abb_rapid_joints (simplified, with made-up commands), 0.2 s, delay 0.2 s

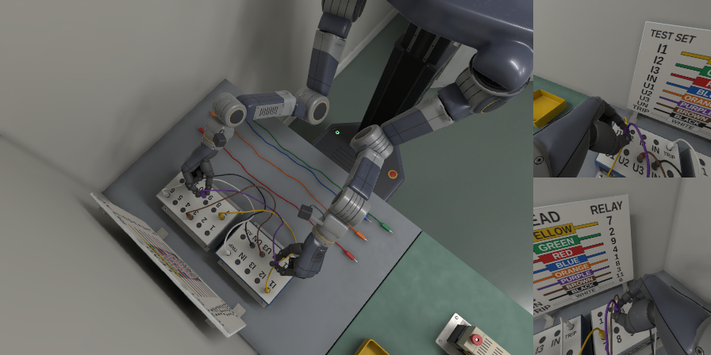R joints -17 52 30 78 -9 -71 38, 707 -168 191, 42 54 -73, 79 -62 0, 0, tips 16 36 124, 17 57 126, 7 45 63, -10 43 55, -22 42 51. L joints -29 54 37 78 -20 -68 41, 705 112 191, 43 -52 -73, -77 -63 0, 0, tips 16 -37 124, 16 -58 126, 7 -45 62, -10 -43 56, -22 -42 51. Torso joints 614. Base. Camera 765 182 1082, -22 -26 -94, -68 73 -5
T_ROB_R: MoveAbsJ [-17.2,51.9,29.6,78.1,-8.9,-71.3,38.0], v10, fine, tool0;
T_ROB_R: g_MoveTo 0.2;
T_ROB_R: Set_thumb [16.0,36.0,124.2];
T_ROB_R: Set_index [17.1,57.3,126.1];
T_ROB_R: Set_middle [6.8,45.2,62.7];
T_ROB_R: Set_ring [-10.5,43.2,55.5];
T_ROB_R: Set_little [-21.9,41.7,51.0];
T_ROB_L: MoveAbsJ [-29.2,54.1,37.1,78.2,-19.9,-68.2,41.4], v10, fine, tool0;
T_ROB_L: g_MoveTo 0.0;
T_ROB_L: Set_thumb [16.4,-36.9,124.3];
T_ROB_L: Set_index [16.3,-58.3,125.9];
T_ROB_L: Set_middle [6.8,-45.0,62.5];
T_ROB_L: Set_ring [-10.3,-42.7,55.6];
T_ROB_L: Set_little [-22.0,-41.7,50.9];
Set_torso [614.5];
Set_base [0.0,0.0,0.0];

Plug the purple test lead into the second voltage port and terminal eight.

T_ROB_R: MoveAbsJ [-19.4,46.5,30.0,76.0,-8.6,-63.9,40.4], v200, fine, tool0;
T_ROB_R: g_MoveTo 0.6;
T_ROB_R: Set_thumb [19.3,50.0,119.3];
T_ROB_R: Set_index [18.0,42.7,120.5];
T_ROB_R: Set_middle [6.8,44.7,62.8];
T_ROB_R: Set_ring [-10.3,42.7,55.5];
T_ROB_R: Set_little [-21.4,41.7,51.0];
T_ROB_L: MoveAbsJ [-30.7,49.9,37.5,74.8,-19.5,-61.2,44.3], v150, fine, tool0;
T_ROB_L: g_MoveTo 0.6;
T_ROB_L: Set_thumb [19.1,-51.9,119.3];
T_ROB_L: Set_index [18.3,-44.4,120.9];
T_ROB_L: Set_middle [6.8,-45.0,62.4];
T_ROB_L: Set_ring [-10.6,-42.2,56.1];
T_ROB_L: Set_little [-21.3,-40.9,51.2];
Set_base [0.1,0.0,0.0];
